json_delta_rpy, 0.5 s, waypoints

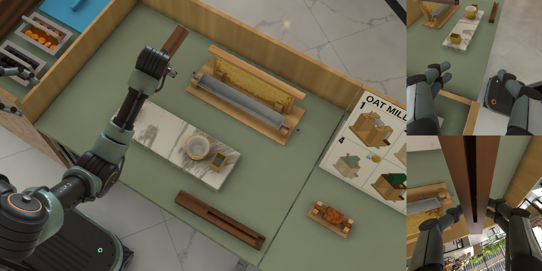R 661 -125 198, 43 31 -85, -5 95 32, 34, tips 0 -25 145, 12 26 146, -12 26 146. L 363 139 196, 24 -75 -62, -96 -27 -4, 86, tips 0 52 145, 12 -51 147, -12 -50 147. Base. Camera 102 -633 1365, 34 21 -92, 54 -84 0

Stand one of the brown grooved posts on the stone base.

{"right": {"position": {"x": -36.8, "y": 12.3, "z": 23.0}, "rotation": {"roll": 18.3, "pitch": 23.5, "yaw": -14.0}, "grip": 0.15, "thumb": {"thumb_x": 0.0, "thumb_y": 25.8, "thumb_z": -10.9}, "index": {"index_x": 0.0, "index_y": -20.8, "index_z": -6.9}, "middle": {"middle_x": 0.0, "middle_y": -21.7, "middle_z": -7.8}}, "left": {"position": {"x": 0.2, "y": -0.6, "z": -0.2}, "thumb": {"thumb_x": 0.0, "thumb_y": -1.0, "thumb_z": -0.1}, "index": {"index_x": 0.0, "index_y": -0.3, "index_z": 0.0}, "middle": {"middle_x": 0.0, "middle_y": -0.3, "middle_z": 0.0}}, "base": {"forward": -0.2, "left": 0.4, "turn_left": 0.0}}
